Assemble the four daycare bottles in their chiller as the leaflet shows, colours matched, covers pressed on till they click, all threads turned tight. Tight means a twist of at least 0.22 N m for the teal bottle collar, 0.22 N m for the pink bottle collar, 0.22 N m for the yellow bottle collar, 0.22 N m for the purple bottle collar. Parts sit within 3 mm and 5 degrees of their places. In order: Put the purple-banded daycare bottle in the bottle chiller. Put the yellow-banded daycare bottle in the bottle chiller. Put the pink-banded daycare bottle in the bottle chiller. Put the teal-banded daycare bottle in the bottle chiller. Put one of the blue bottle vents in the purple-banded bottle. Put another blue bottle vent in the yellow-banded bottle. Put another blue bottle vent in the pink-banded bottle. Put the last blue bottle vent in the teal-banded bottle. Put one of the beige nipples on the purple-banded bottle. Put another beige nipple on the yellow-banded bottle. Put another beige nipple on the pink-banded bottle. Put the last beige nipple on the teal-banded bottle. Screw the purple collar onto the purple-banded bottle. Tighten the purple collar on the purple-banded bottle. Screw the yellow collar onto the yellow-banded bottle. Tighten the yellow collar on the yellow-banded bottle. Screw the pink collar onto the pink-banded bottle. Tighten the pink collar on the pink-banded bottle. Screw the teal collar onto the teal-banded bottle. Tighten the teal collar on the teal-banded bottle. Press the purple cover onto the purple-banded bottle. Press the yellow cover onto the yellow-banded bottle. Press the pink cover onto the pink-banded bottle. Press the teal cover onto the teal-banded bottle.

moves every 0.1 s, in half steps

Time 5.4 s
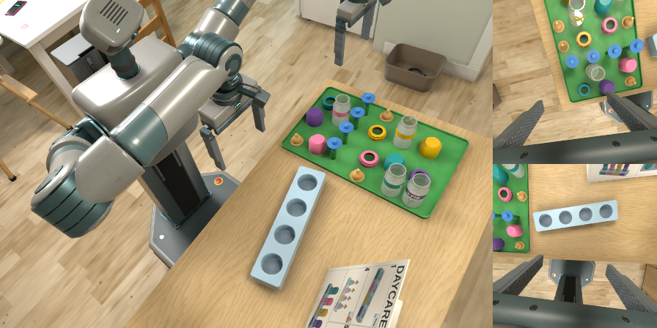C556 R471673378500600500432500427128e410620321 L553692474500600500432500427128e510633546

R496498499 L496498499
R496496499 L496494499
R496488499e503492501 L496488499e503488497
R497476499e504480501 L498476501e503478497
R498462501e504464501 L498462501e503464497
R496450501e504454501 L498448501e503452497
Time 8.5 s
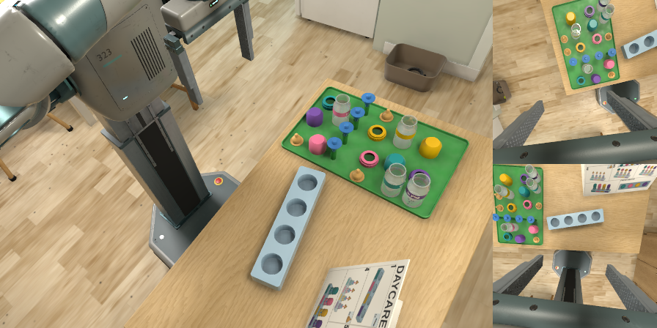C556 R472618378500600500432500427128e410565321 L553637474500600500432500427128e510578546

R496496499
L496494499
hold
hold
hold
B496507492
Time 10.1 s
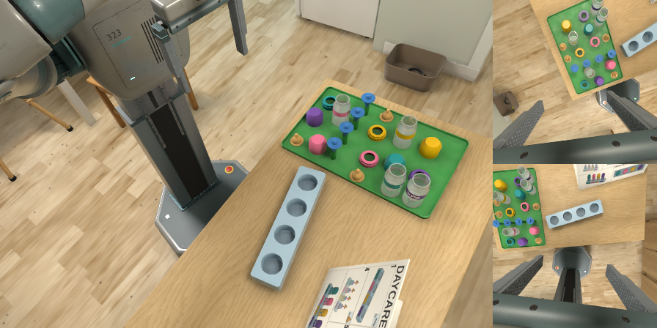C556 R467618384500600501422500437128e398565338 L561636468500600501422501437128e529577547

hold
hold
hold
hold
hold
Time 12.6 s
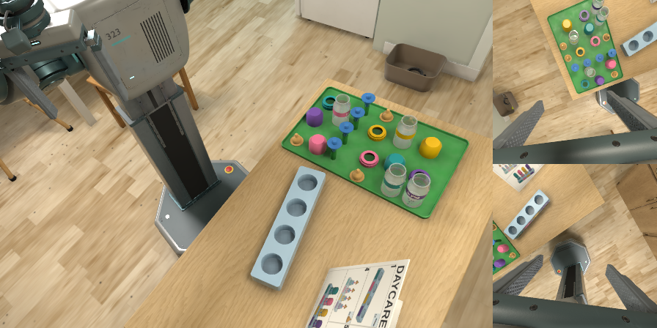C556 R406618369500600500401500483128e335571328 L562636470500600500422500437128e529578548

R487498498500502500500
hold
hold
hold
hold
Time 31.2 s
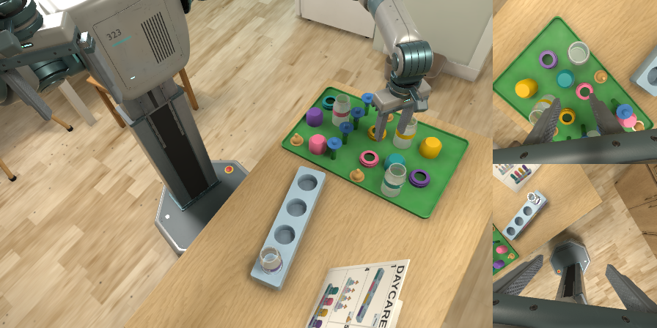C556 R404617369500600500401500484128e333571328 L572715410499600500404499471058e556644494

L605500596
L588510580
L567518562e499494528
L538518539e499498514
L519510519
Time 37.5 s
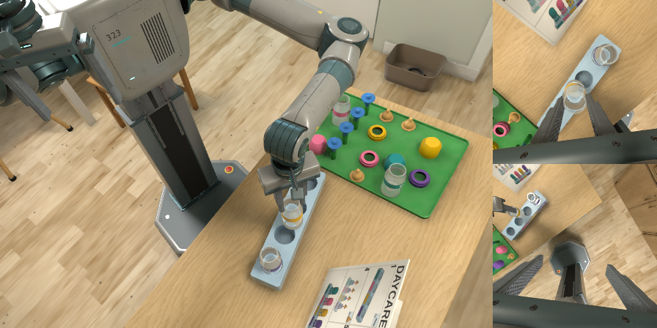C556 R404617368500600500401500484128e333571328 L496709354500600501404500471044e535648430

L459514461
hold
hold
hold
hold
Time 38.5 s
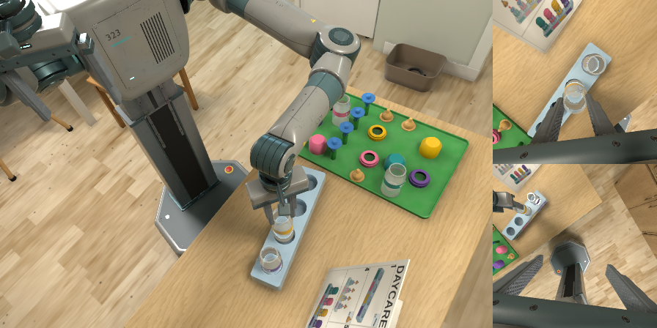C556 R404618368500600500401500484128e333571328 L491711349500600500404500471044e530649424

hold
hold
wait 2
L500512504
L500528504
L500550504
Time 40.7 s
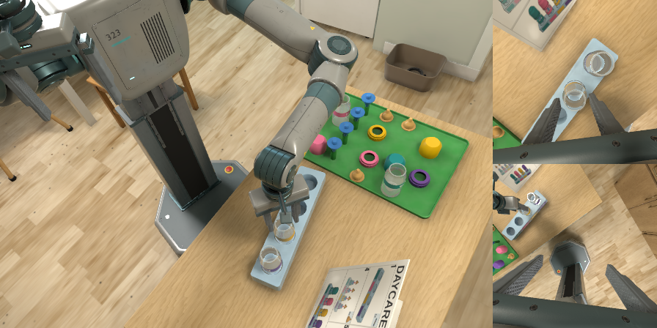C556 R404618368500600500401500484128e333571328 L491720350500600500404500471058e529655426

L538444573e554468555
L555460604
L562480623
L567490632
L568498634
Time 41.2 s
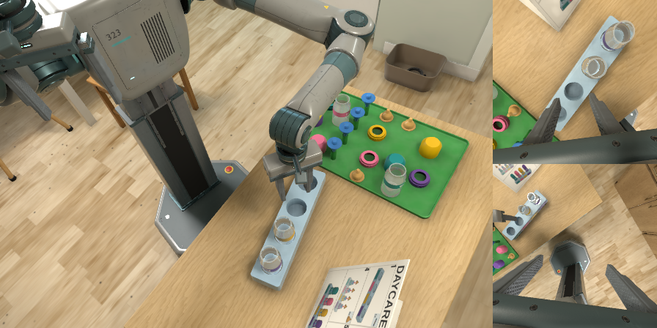C556 R404617369500600500401500484128e333571328 L502714370500600499404500471058e542651442

L568500634
L568500634
L568498634
L568498634502500499500e540482637
L566500635
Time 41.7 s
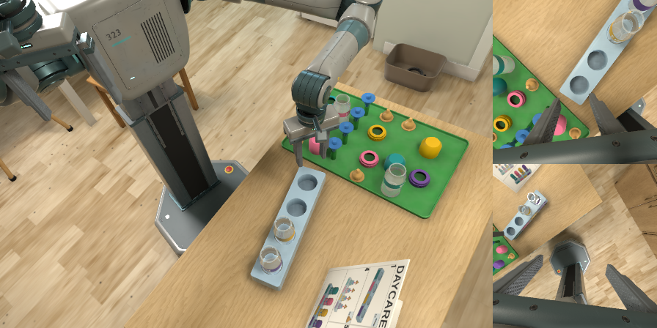C556 R404618369500600500401500484128e333571328 L515714396500600499404500471058e552650469

L565500633
L565500633
L567498632
L567498632
L567498632
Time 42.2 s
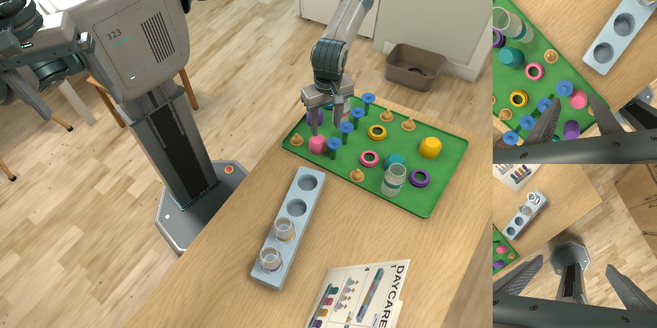C556 R404617369500600500401500484128e333571328 L528715421500600500404500471058e556646499

L565500633
L567498632
L564500631
L563500625
L551510606
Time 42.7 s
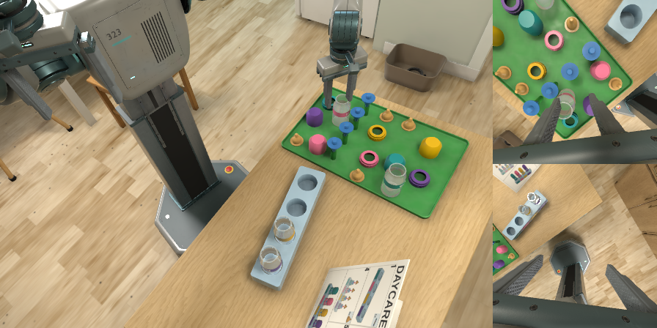C556 R404617369500600500401500484128e333571328 L541715446500600500404500471058e551639528

L538518581
L522518547
hold
hold
hold
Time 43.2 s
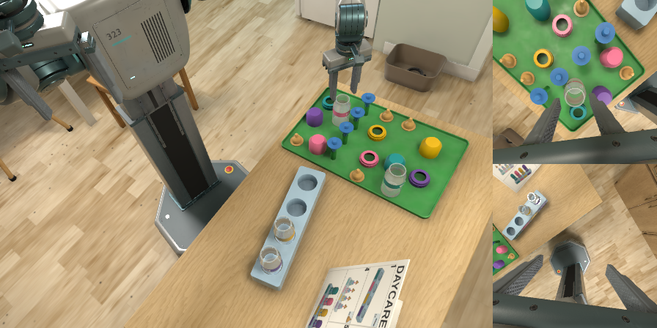C556 R405617369500600500401500484128e333571328 L545718454500600500404500471058e547636538

hold
hold
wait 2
L496498500
hold
hold
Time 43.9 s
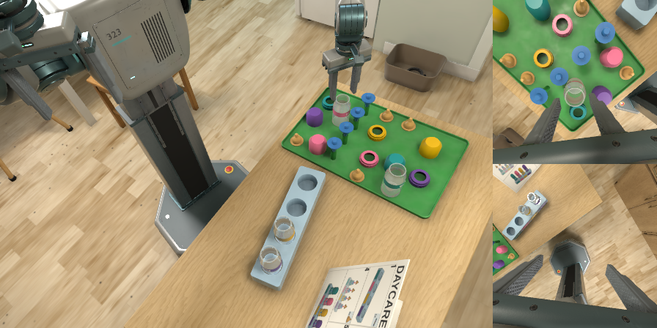C556 R404617369500600500401500484128e333571328 L545718454500600500404500471058e547636538

L497498499
hold
hold
L498516501
L500534500
L498544501
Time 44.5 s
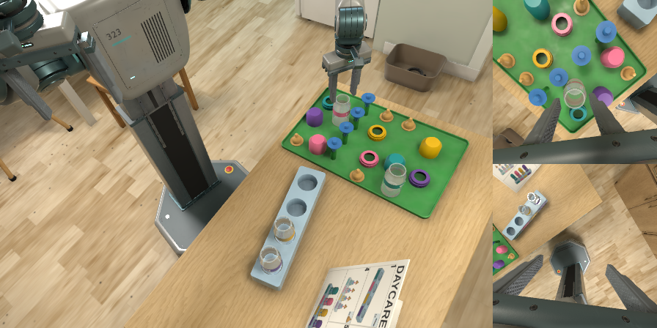C556 R404617369500600500401500484128e333571328 L545721454500600500404500471058e547637538

L497540499
L498526501
hold
hold
L498498501500500500496
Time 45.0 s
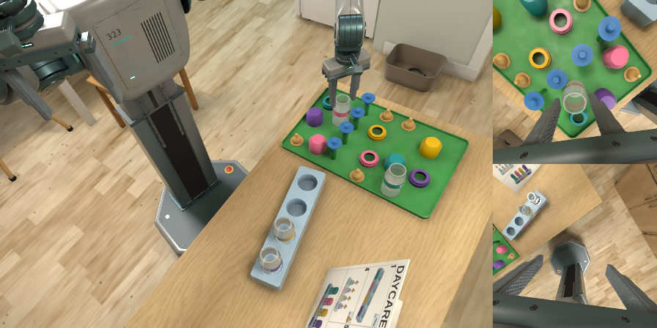C556 R404617369500600500401500484128e333571328 L545725454500600500404500471057e548639537

hold
L498498501500500500496
hold
L498498501500500500496
hold
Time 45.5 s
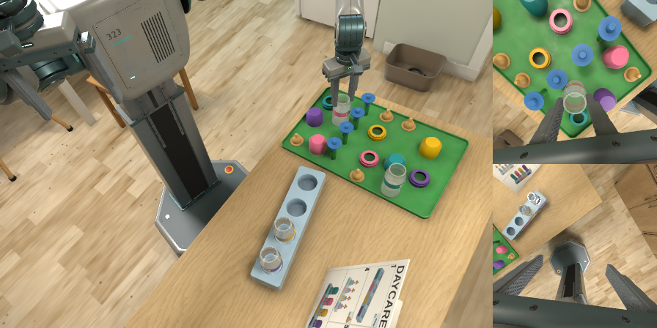C556 R404617369500600500401500484128e333571328 L545725454500600500404500471046e548639537

L498498501500500500496
hold
L497498499499500498496
hold
hold
L498498501500500500500
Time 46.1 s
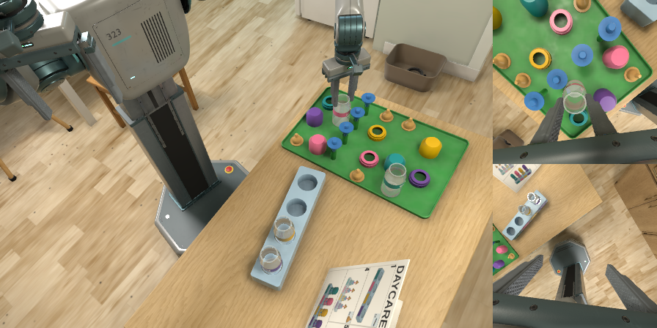C556 R404617369500600500401500484128e333571328 L545725454500600500404500471044e548639537

hold
hold
hold
L495470498
L490444494e504482498
L467414477e510480481
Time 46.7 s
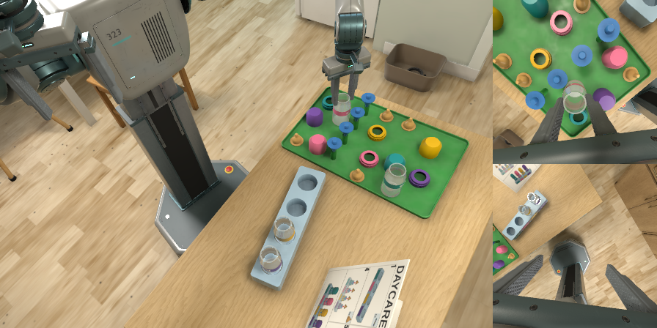C556 R405617369500600500401500484128e333571328 L545722454500600500404500471044e548638537

L444406457
L414420432
L395446417
L384472405
L382486397e533540349
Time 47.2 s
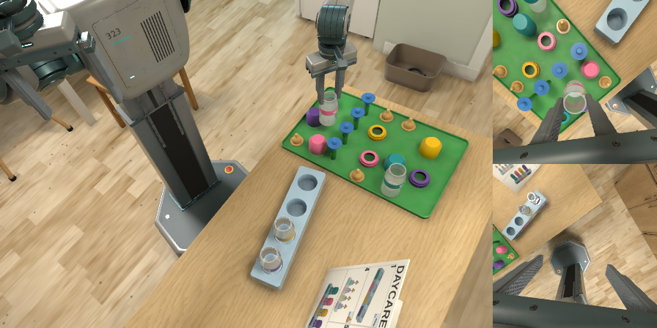C556 R404617369500600500401500484128e333571328 L530709441501600500404501471044e553639523

L386494391e526540335
L390496386e516538324
L400496379e505534321
L411496370e494530320
L429496361e483524326
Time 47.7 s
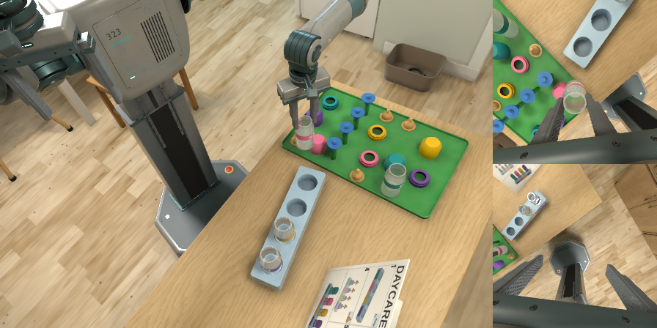C556 R404617369500600500401500484128e333571328 L510708418500600500404500471044e556646489

L444496355e474518335
L460498351e465512344
L473498349e460508356
L481500347e455504363
L484504350e451502372
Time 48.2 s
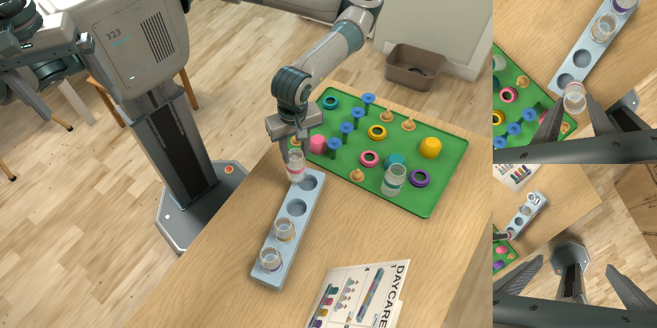C556 R404618369500600500401500484128e333571328 L503708389500600501404500471044e550648459

L487510371e456500394
L489514397e463502420
L494512437e474506450
hold
L502502490
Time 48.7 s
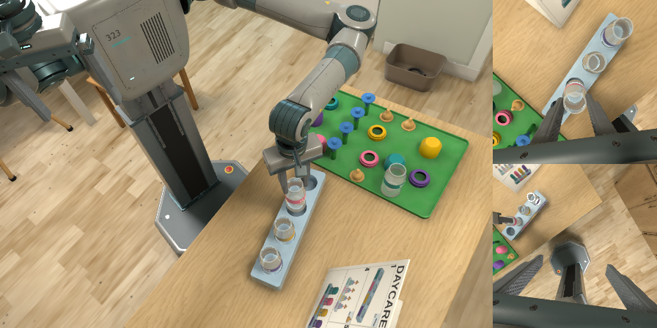C556 R404618368500600500401500484128e333571328 L501711370500600501404500471044e543649443

hold
hold
hold
hold
hold
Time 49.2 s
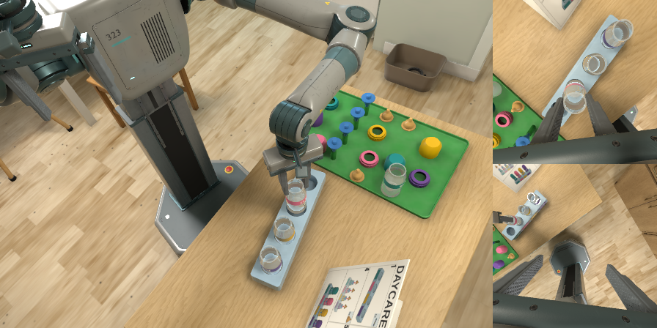C556 R404618369500600500401500484128e333571328 L501711369500600500404500471044e543649443

L500498504
L501498506
hold
hold
hold
hold
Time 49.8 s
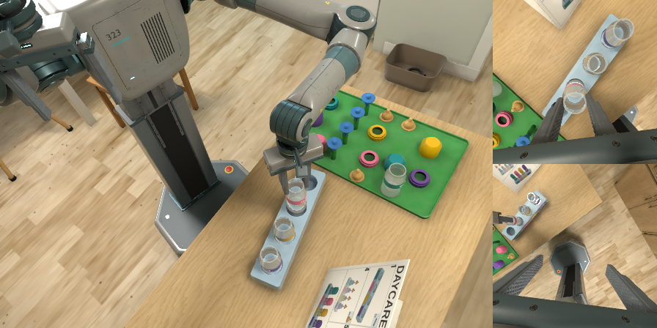C556 R404618369500600500401500484128e333571328 L501711370500600500404500471044e543649443

L499512503
L499528503
L497550504
L499564503
L499564503
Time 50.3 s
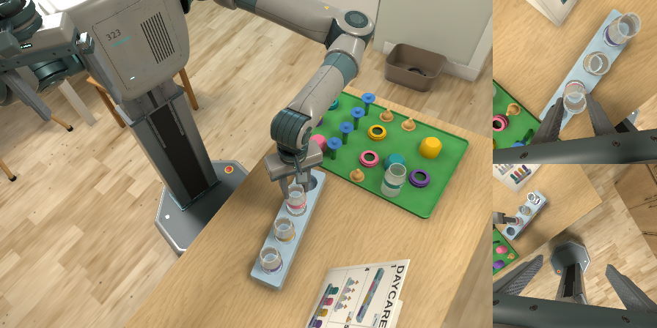C556 R404618369500600500401500484128e333571328 L501719370500600500404500471044e542653444

L499552503
L499532503
hold
hold
hold
L501500502
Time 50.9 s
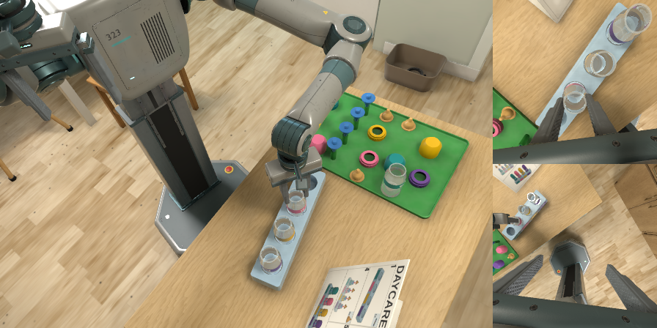C556 R404617369500600500401500484128e333571328 L501724370500600500404500471044e541656445

hold
L501500502500500500514
hold
hold
hold
L499494503
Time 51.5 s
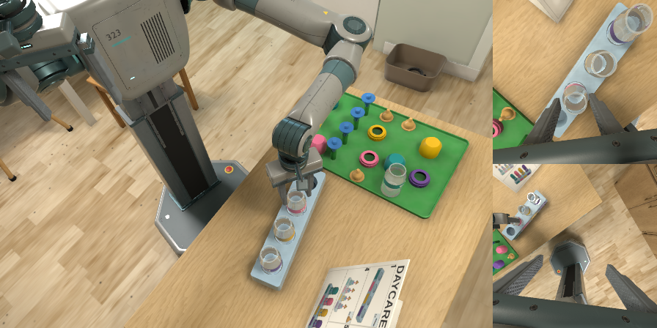C556 R404618368500600500401500484128e333571328 L501724370500600500404500471058e541657445

L502474504
L512454505
L544442511
L580446519
L612462524e535464554
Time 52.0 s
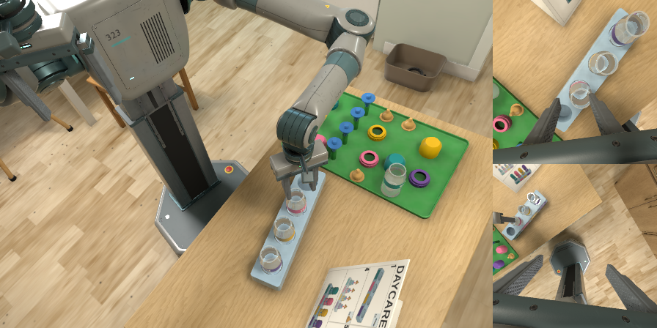C556 R404618368500600500401500484128e333571328 L506717371500600500404500471058e544652447

L630478529e536470565
L637490529e533472562
L640496530e527482560
L640498530e523486556
L640498530e518488547
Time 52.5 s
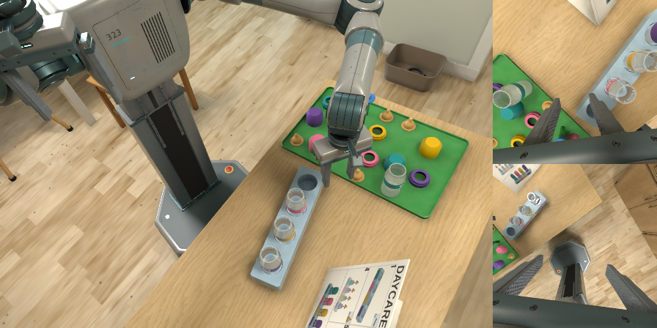C556 R404617369500600500401500484128e333571328 L532715376500600500404500471058e550647459

L642500529e515488542
L642502529e512486532
L640506530
L635508528
L613512526
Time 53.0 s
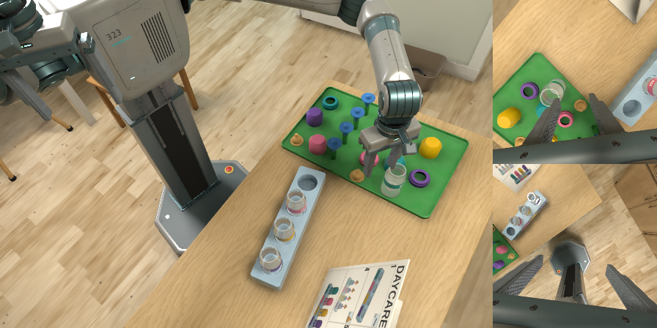C556 R404617369500600500401500484128e333571328 L560716381500600500404500471058e553645466

L588512521
L555510514
L527506508
hold
hold
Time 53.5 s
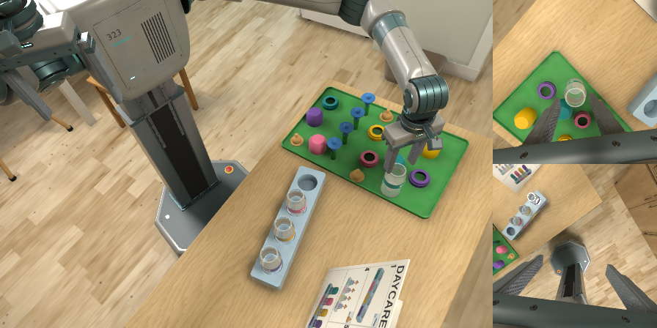C556 R404617369500600500401500484128e333571328 L572718384500600500404500471058e553645467

hold
hold
hold
L498498501
L497498499
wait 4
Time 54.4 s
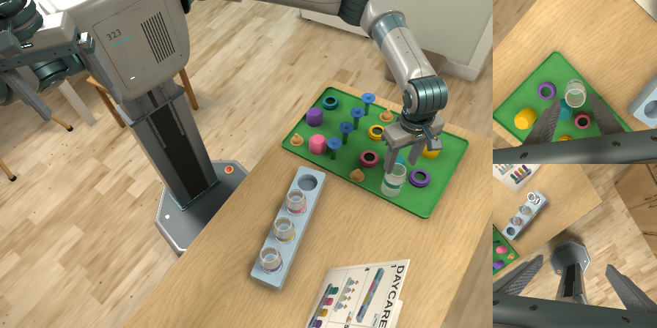C556 R404617369500600500401500484128e333571328 L572718384500600500404500471058e553645467

L496516502
L496532502
L496542502
L498538501
L498526501
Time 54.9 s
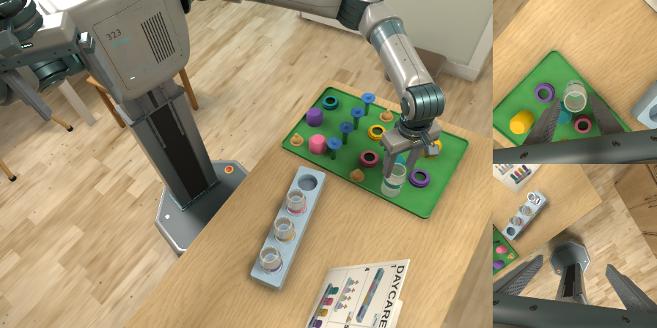C556 R404617369500600500401500484128e333571328 L571724384500600500404500471058e552648467

hold
hold
L498498501500500500496
hold
L498498501500500500496
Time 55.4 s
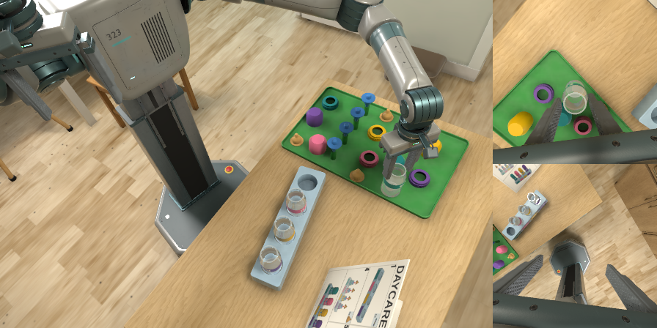C556 R404617369500600500401500484128e333571328 L571725383500600500404500471050e552649466

hold
L499498503500500500496
hold
L497498504500500500496
hold
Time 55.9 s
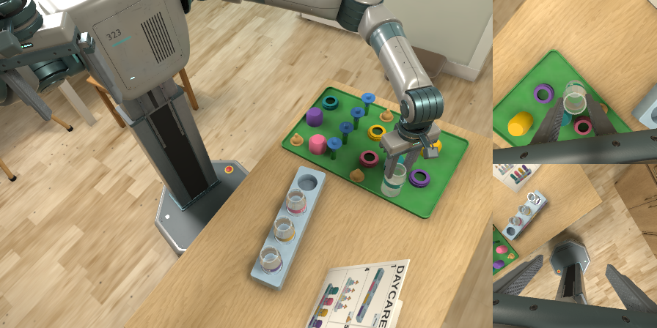C556 R404617369500600500401500484128e333571328 L571725384500600500404500471044e552649466

L496498502500500500496
L498498501
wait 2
L492476502
L480456504
L447442507
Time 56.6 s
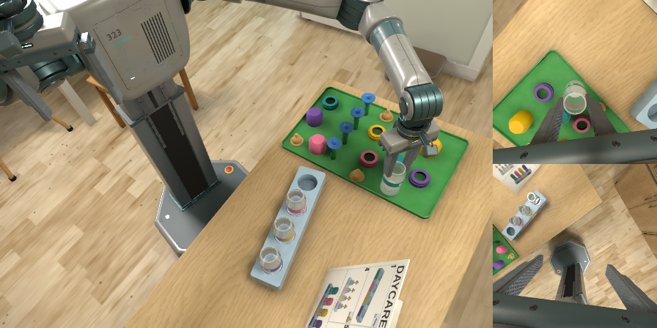C556 R404618369500600500401500484128e333571328 L570722383500600500404500471044e552648467

L413442512e509478518
L384452516
L368460515
L362470516
L360476517
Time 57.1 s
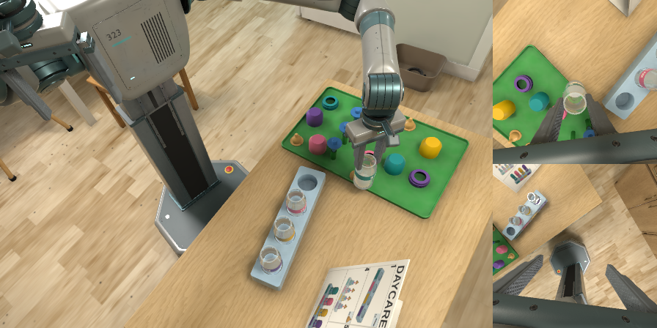C556 R404617369500600500401500484128e333571328 L548714386501600500404501471044e554645471

L360478517
L358480518
L357482516e492504472
L362486516
L380492513
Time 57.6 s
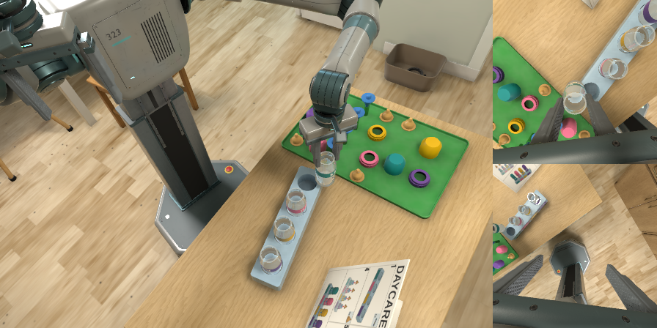C556 R404617369500600500401500484128e333571328 L521710389501600500404501471044e553646468

L406500511
L441504508
hold
hold
hold
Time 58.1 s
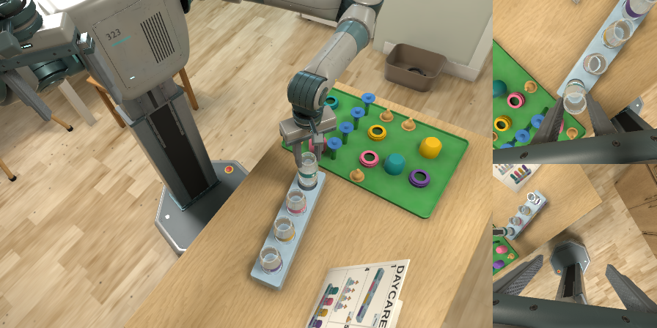C556 R404618369500600500401500484128e333571328 L511711390500600500404500471044e552648464

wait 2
L499512503
L499528503
L499550503
L501562502
L498562501
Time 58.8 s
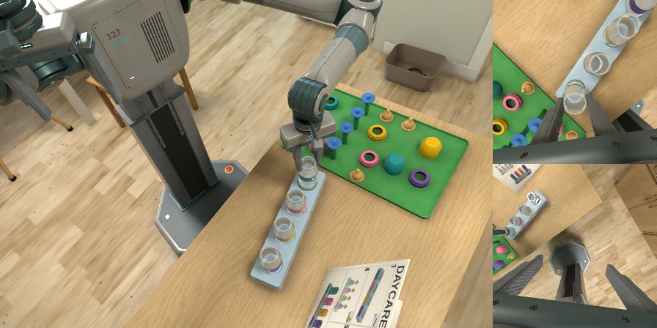C556 R404617369500600500401500484128e333571328 L511717390500600501404500471044e551651465

L499552503
L499532503
hold
hold
L501500502
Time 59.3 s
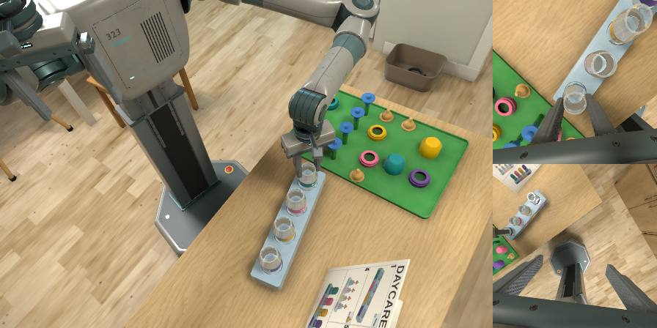C556 R404617369500600500401500484128e333571328 L511724390500600500404500471044e550655465

L500500500499500498500
hold
hold
L501500502500500500514
hold
hold
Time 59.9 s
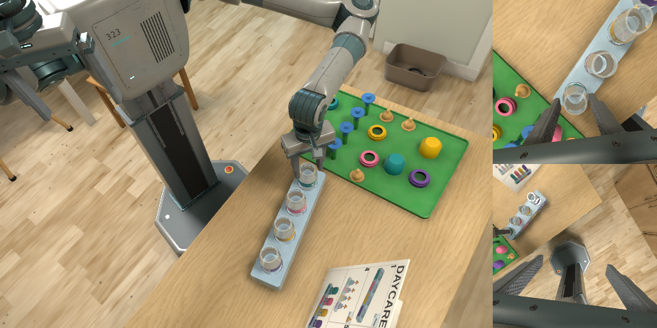C556 R404618369500600500401500484128e333571328 L511724390500600501404500471058e550655465

hold
L499494503
L499476503
L505458509
L527450533
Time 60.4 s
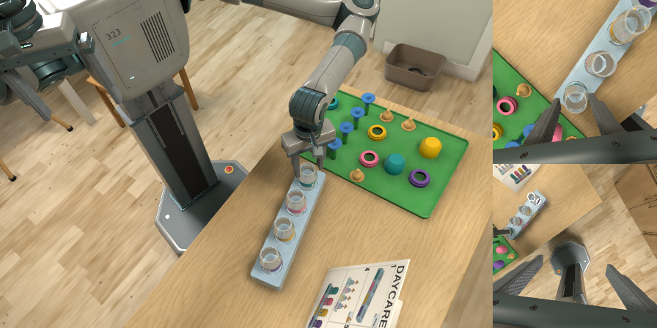C556 R404617369500600500401500484128e333571328 L512722390500600500404500471058e550654465

L550458564500500500496
L572478589e529472607
L581496602500500500496e526474622
L584510605500500500496
L583520601500500500496
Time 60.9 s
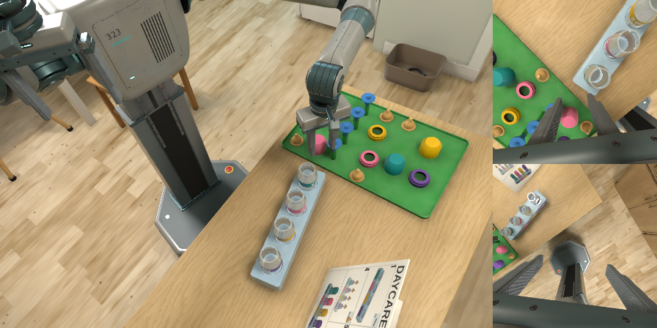C556 R404617369500600500401500484128e333571328 L524718405500600500404500471050e555649484

L569528584500500500496
L551530563500500500496
L529522539500500500496
L513512520502500499496
L505504509502500499496
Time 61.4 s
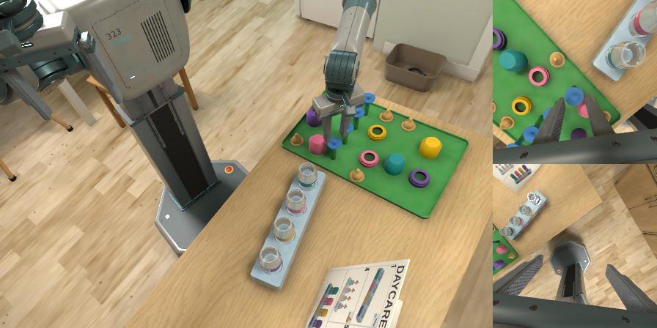C556 R404617369500600500401500484128e333571328 L534723417500600500404500471040e555648499

L501498502499500498496
L498498501499500498496
hold
hold
L498512501
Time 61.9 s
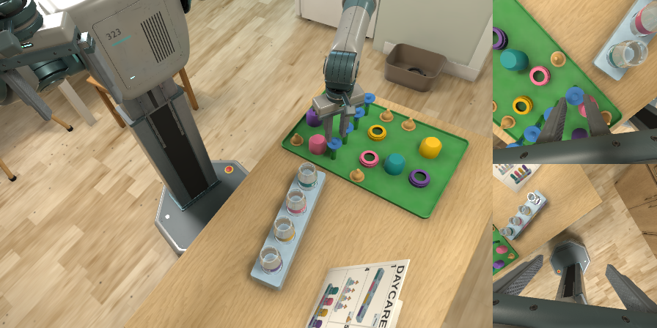C556 R404617369500600500401500484128e333571328 L534723417500600500404500471034e555648499

L498526501
L498534501
L498532501
L498522501
hold
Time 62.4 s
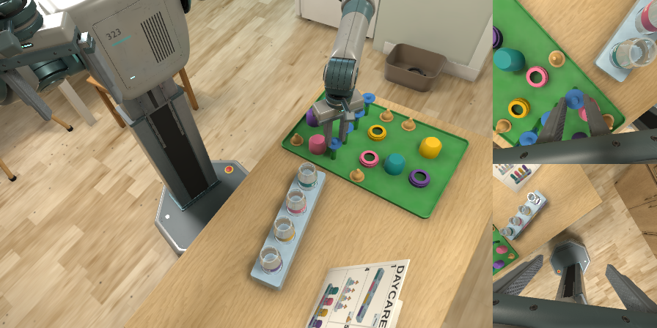C556 R404617369500600500401500484128e333571328 L534728417500600500404500471034e555651499

L498502501500500500500
L498498501500500500496
hold
L498498501500500500496
hold
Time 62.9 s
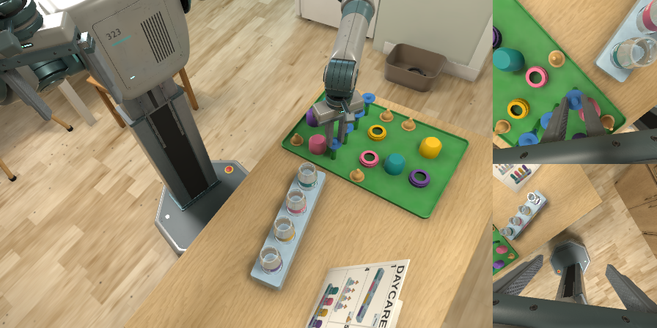C556 R404617369500600500401500484128e333571328 L534729417500600500404500471026e555651499

L498498501500500500496
hold
L498498501500500500496
hold
L498498501500500500496
hold
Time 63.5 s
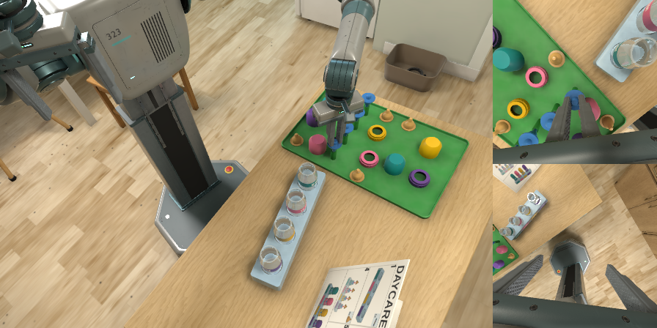C556 R404617369500600500401500484128e333571328 L534729417500600500404500471016e555651499

L498498501500500500496
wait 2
L498474501
L498446501
L497408499
L495382496e511450492
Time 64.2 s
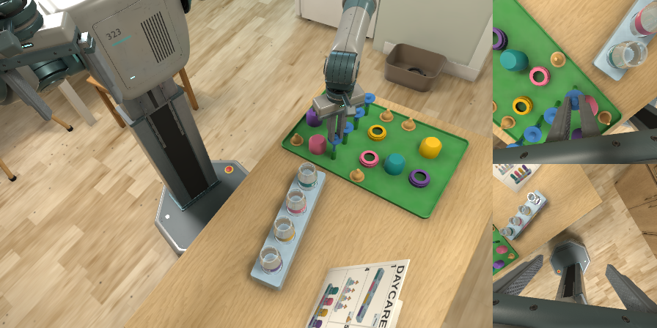C556 R404617369500600500401500484128e333571328 L534720417500600500404500471016e555649499

L488370477e512446467
L478378455e510452443
L467408420e504468401
L457442392
L447470374
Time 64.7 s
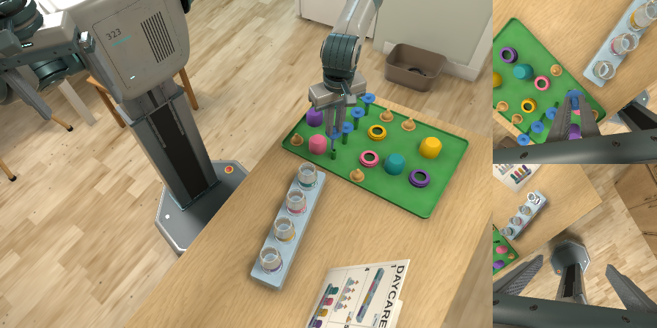C556 R404617369500600500401500484128e333571328 L530701404500600501404500471016e557640487

L441482366
L438486365
L434486370
L430486372
L427484374
